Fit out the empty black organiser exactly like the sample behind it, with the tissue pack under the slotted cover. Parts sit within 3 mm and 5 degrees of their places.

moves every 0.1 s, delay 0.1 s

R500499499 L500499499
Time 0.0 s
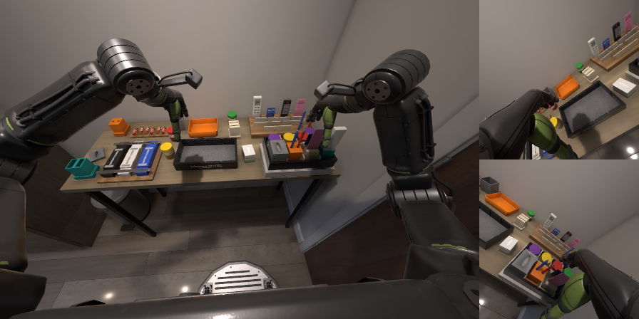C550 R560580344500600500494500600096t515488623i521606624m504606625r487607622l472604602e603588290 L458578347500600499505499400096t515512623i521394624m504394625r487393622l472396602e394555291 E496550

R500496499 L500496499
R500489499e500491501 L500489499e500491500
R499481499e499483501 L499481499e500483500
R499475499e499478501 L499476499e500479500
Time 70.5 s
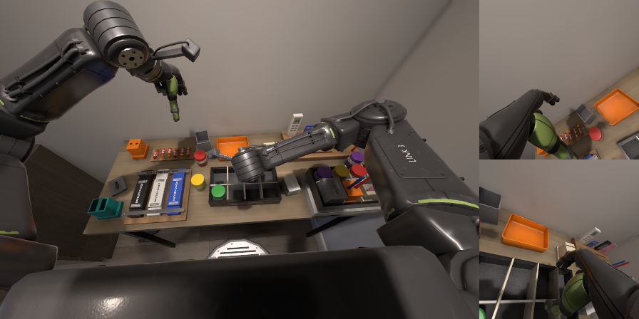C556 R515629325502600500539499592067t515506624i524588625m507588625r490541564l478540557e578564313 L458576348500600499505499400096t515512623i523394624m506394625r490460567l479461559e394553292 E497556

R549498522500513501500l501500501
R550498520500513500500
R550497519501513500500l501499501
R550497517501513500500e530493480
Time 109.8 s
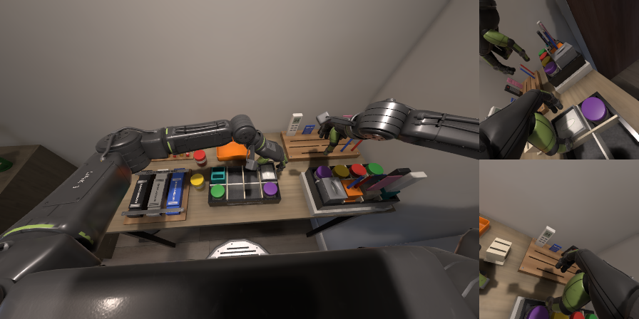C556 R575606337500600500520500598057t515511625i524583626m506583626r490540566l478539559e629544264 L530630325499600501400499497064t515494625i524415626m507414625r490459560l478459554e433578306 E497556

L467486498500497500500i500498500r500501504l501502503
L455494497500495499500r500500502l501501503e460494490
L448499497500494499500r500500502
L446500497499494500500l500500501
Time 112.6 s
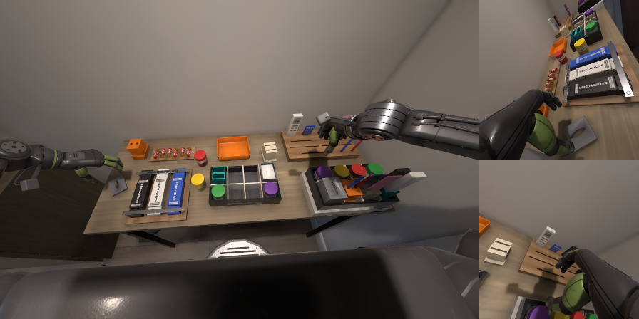C556 R575606337500600500520500598057t515511625i524583626m506583626r490540566l478539559e630544265 L377636322501600500418501443070t515496625i524411626m507410625r490460566l479461559e367559242 E497556

L495523500
L500513498
L501503498
L502499499501500500500
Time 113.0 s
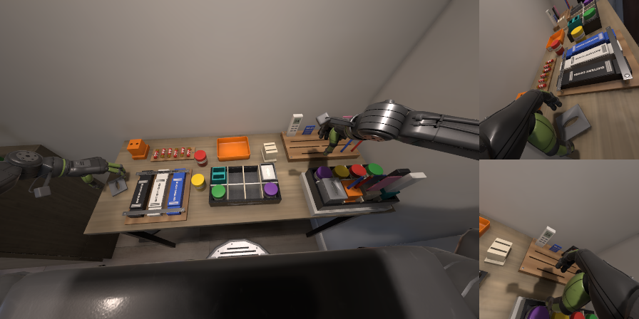C556 R575607337500600500520500598057t515511625i524583626m506583626r490540566l478539559e630544265 L375646322500600499418500442070t515496625i524411626m507410625r490460566l479461559e369564246 E497556

L501498499
hold
hold
hold
L502498500
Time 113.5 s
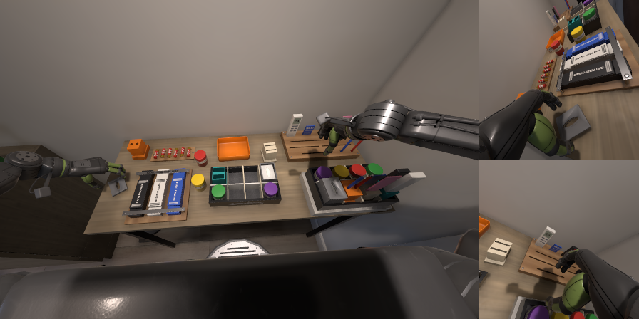C556 R575607337500600500520500598057t515511625i524583626m506583626r490540566l478539559e630544265 L375646322501600500418500442070t515496625i524411626m507410625r490460566l479461559e368564246 E497556

hold
hold
hold
L504508498
L507517497500501500500
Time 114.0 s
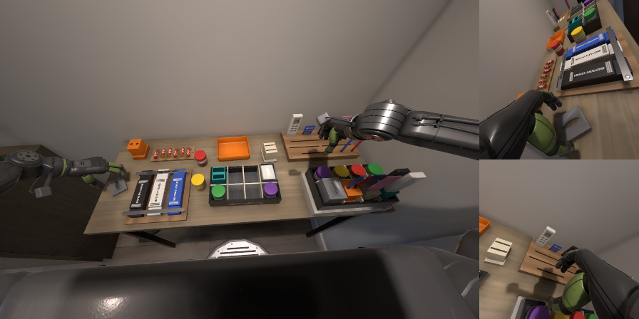C556 R575607337500600500520500598057t515511625i524583626m506583626r490540566l478539559e630544265 L375646322500600500418500442070t515496625i524411626m507410625r490460566l479461559e368564246 E497556

L506520498
L502516499
L501509499
hold
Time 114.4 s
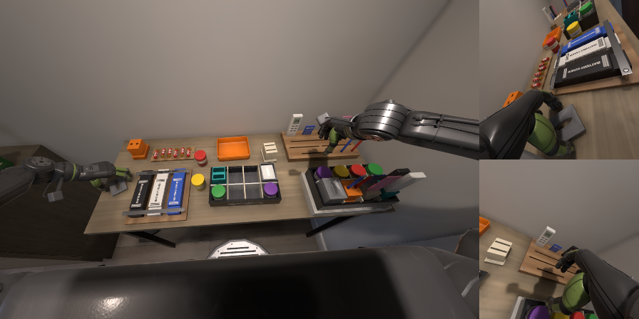C556 R575607337500600500520500598057t515511625i524583626m506583626r490540566l478539559e630544265 L377654321501600500418500443070t515496625i524411626m507410625r490460566l479461559e369567248 E497556

Lm500501500
Lt500496500i499502500m500503500r500500499l500500499
L500499499t500495500i499503500r500500497l501500497
hold
Lt500491500i500505500m500505500r500500497
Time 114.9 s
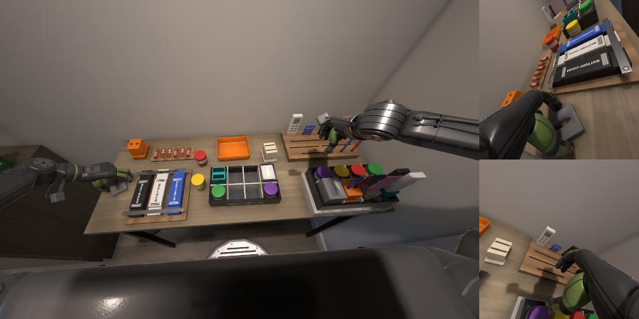C556 R575607337500600500520500598057t515511625i524583626m506583626r490540566l478539559e630544265 L377654322501600500418500443067t515495625i523412625m507413625r490460565l479461558e370568248 E497556

Lt500490500i500506500m500506500r500500497l500500498
L501494499t500489500i500506500m500506500l500500498
L501485499t501490499i500506500m500506499r500500497l501499498
L503472499t500491499i500507500m500507499r500499497l501499498
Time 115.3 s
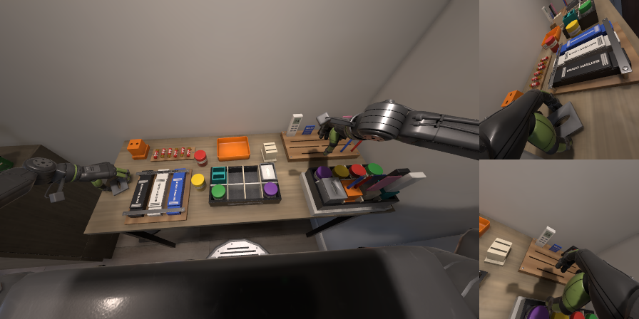C556 R575607337500600500520500598057t515511625i524583626m506583626r490540566l478539559e630544265 L377654321501600500418500443055t515487625i523417626m507417625r490460561l479461555e369567248 E497556

L508460499500501500500t500491499m500508499l500499498
L517455500500502500500t500489499i500507499r500499497l500500498
L528457501500503499500l500499498
L539465501500504499500i500505499
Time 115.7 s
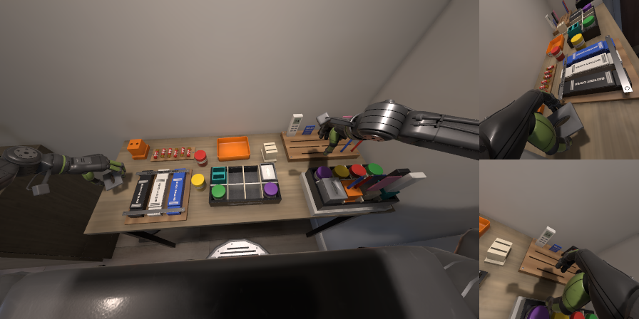C556 R575607337500600500520500598057t515511625i524583626m506583626r490540566l478539559e630544265 L379641322500600500417500444054t515488625i524419626m507419625r490459558l479459553e368560243 E497556

L548476502500505500500r499499499l500499499
L553486502500505500500
L555493502500506500500
L555497501500506499500e502504516
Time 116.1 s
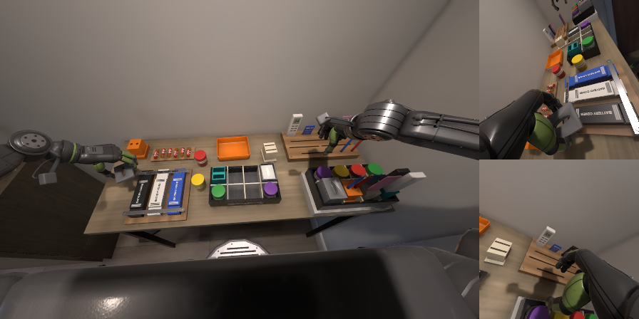C556 R575607337500600500520500598057t515511625i524583626m506583626r490540566l478539559e630544265 L400627322500600500413500450054t515488625i524419625m507419625r490458556l478459551e367558242 E497556

L555499501500506499500
L555498501500506500500
L555499501500505500500
L555498502501505499500
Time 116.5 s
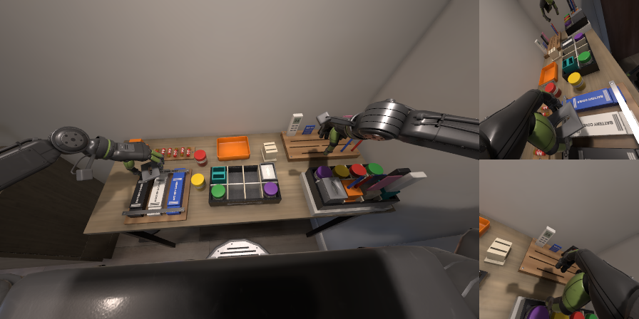C556 R575606337500600500520500598057t515511625i524583626m506583626r490540566l478539559e630544265 L424626323500600499409500458054t515488625i524419625m507419625r490458556l478458551e369561250 E497556

L555499501500506499500
L554499501500506500500t502488499i499505500r500499499
L554498501500506500500e518509537
L554498501500506499500e521507538
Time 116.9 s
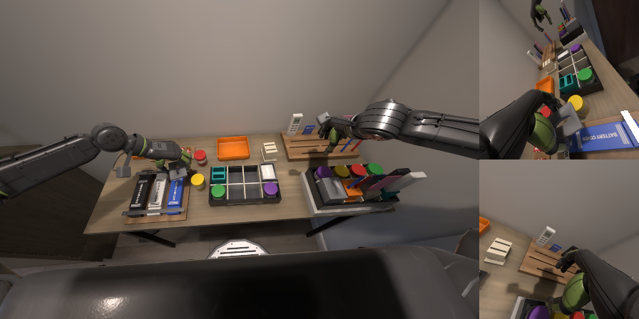C556 R575606337500600500520500598057t515511625i524583626m506583626r490540566l478539559e630544265 L449626324500600500406500466054t515488625i524419625m507419625r490458556l478458551e374566264 E497556

L554498501501506499500
L554499501501506500500
L553499501500505500500
L554498502500505500500
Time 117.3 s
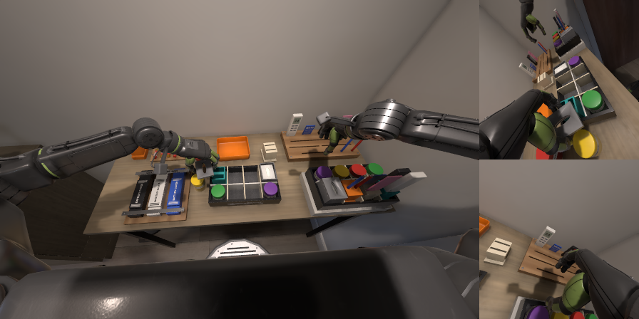C556 R575606337500600500520500598057t515511625i524583626m506583626r490540566l478539559e630544265 L473626324500600500403500475054t516488625i523419625m507419625r490457556l478458551e385570280 E497556

L553498502501506500500
L554499501501506499500t499488499e541505531
L554499501501506499500
L553498501500506500500
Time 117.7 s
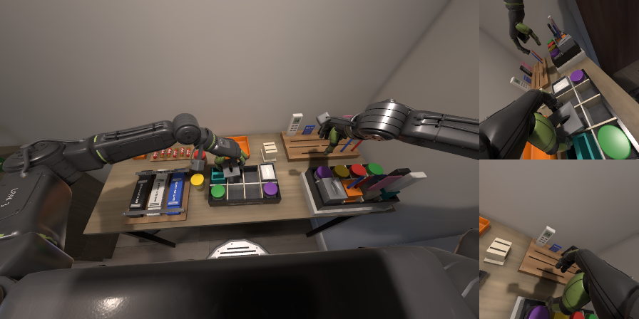C556 R575606337500600500520500598057t515511625i524583626m506583626r490540566l478539559e629544264 L497626325500600500401500484054t516488625i523419625m507419625r490457556l478458551e402574295 E497556

L552498501500505500500
L551499501501505499500
L547500501501505499500
L535504500501504500500
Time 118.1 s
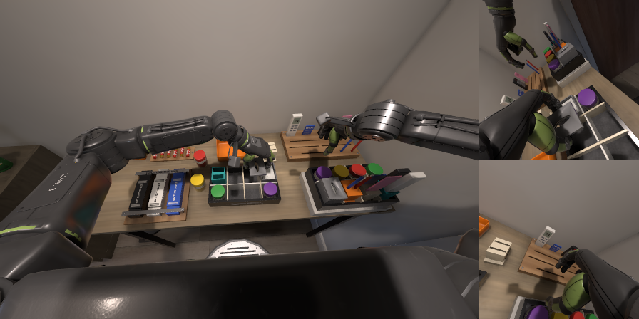C556 R575607337500600500520500598057t515511625i524583626m506583626r490540566l478539559e629544264 L518626325500600500400500491053t515488625i523419625m507419625r490457556l478458551e423576305 E497556

L517512500
L505513499e508505500
L499506499500500499500e502501500
L499500499
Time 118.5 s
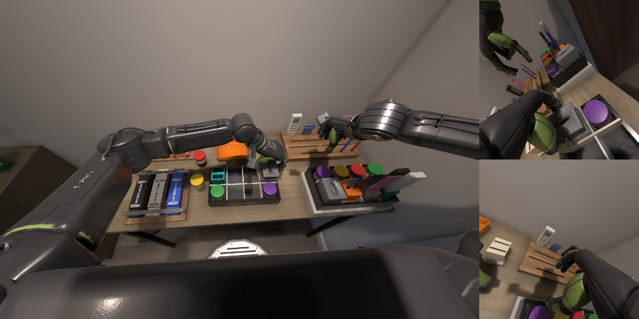C556 R574606337500600500520500598057t515511625i524583626m506583626r490540566l478539559e629544265 L530631326499600500400499496053t515488625i523419625m507419625r490457556l478458551e433578306 E497556

hold
hold
hold
hold
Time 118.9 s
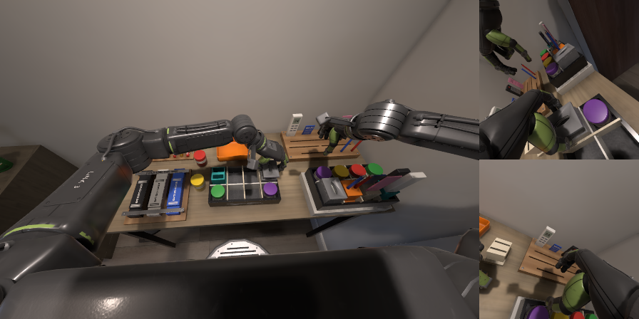C556 R575607337500600500520500598057t515511625i524583626m506583626r490540566l478539559e629544265 L531631326500600500400500496053t515488625i523419625m507419625r490457556l478458551e433578306 E497556

L497498498
hold
L498499499
hold
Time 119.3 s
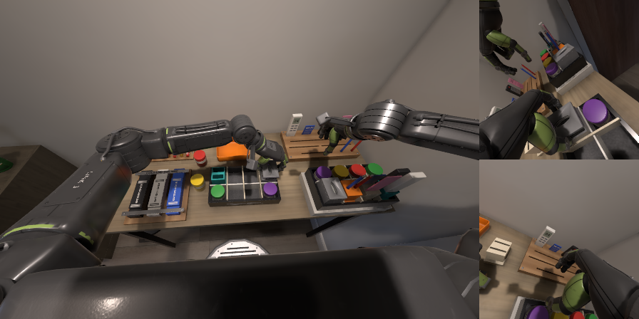C556 R575607337500600500520500598057t515511625i524583626m506583626r490540566l478539559e629544265 L530631326500600500400500496053t515488625i523419625m507419625r490457556l478458551e433578306 E497556

hold
L498501500500500501500
L496502500
L497502499500500501500
L498502499
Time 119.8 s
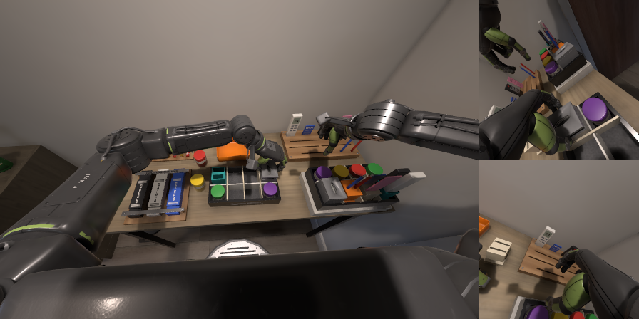C556 R575607337500600500520500598057t515511625i524583626m506583626r490540566l478539559e629544265 L530632326499600500400499496053t515488625i523419625m507419625r490457556l478458551e433578306 E497556

L499502499
L499503499
L500503499
L499503498
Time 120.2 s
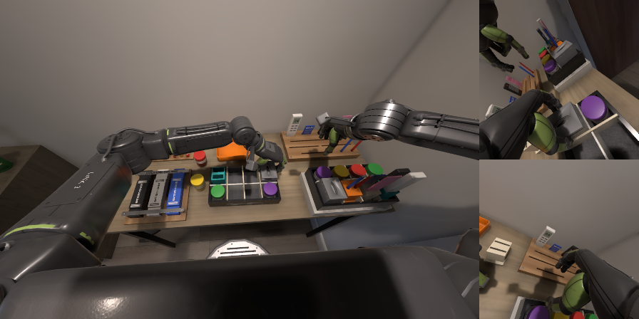C556 R575607337500600500520500598057t515511625i524583626m506583626r490540566l478539559e629544265 L529633326498600500400498496053t515488625i523419625m507419625r490457556l478458551e433579306 E497556

L499502498
hold
hold
L499499499t501494500i500503500m500503500
Lt501500500i500500501m500501500
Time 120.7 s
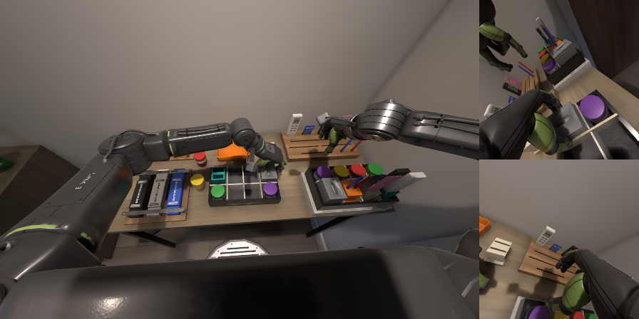C556 R575607337500600500520500598057t515511625i524583626m506583626r490540566l478539559e629544265 L530634326499600500400499496053t515488625i523419625m507419625r490457556l478458551e433580306 E497556

Lt500502500i500498500m500498500
L499497499t500504500i500496500m500496500
L499488499t499508500i500491499m500491500r500501502l500501502
L496479500501499500500r500503503l501503503
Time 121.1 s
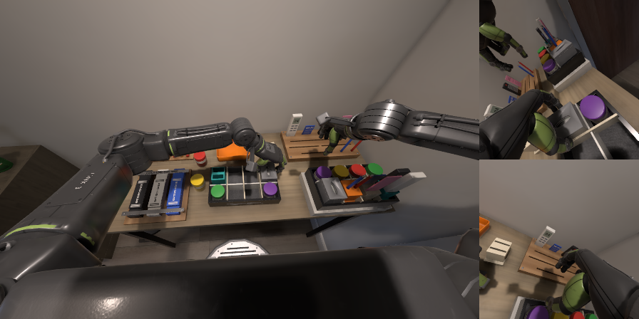C556 R575607337500600500520500598057t515511625i524583626m506583626r490540566l478539559e629544265 L529634326498600500400498496058t515490625i523417626m507417625r490457556l478458551e433579306 E497556

L482481503501494500500i500495500r500502506l501502505
L466487507500489500500r500501504l500501503
L454493510500486499500l500500502
L449497512500485499500t501500500r500500502l500500502e456495486
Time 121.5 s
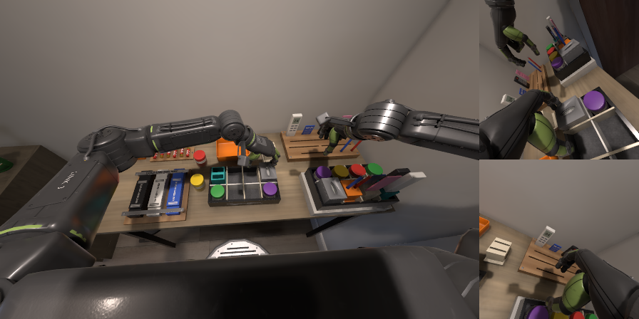C556 R575607337500600500520500598057t515511625i524583626m506583626r490540566l478539559e629544265 L519627329498600501401499484073t514497625i524409626m507410625r490460561l478461556e425576305 E497556

L448499512499484500500r500500502
L450498511500484500500r500500502
L450498511500484500500r500500502l501500502
L449498512500484500500r500500502
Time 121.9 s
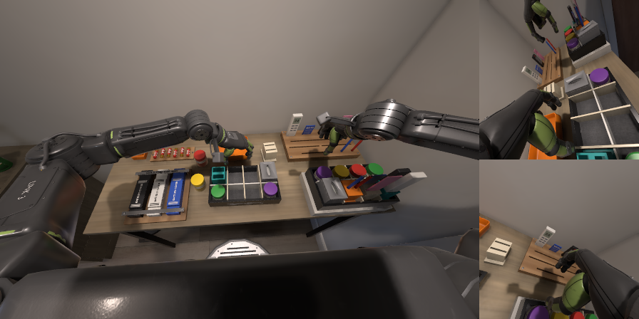C556 R575606337500600500520500598057t515511625i524583626m506583626r490540566l478539559e629544264 L497626334499600500408499461073t515497625i524409626m507410625r490460563l478461557e407574298 E497556

L448499512500484500500r500500502
L448499512500484500500l500500501
L449498512500484500500r500500501e474491478
L449498512500483500500
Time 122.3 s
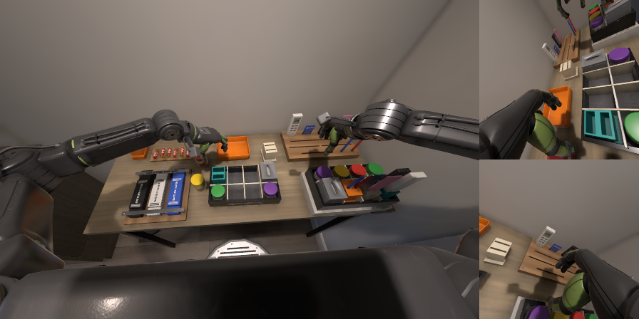C556 R575606337500600500520500598057t515511625i524583626m506583626r490540566l478539559e630544264 L475626341499600500421499439073t515497625i524409626m507410625r490460565l479461559e392573288 E497556

L449498512500484500500
L448499512500484500500
L449499512500484500500
L449498512500484500500
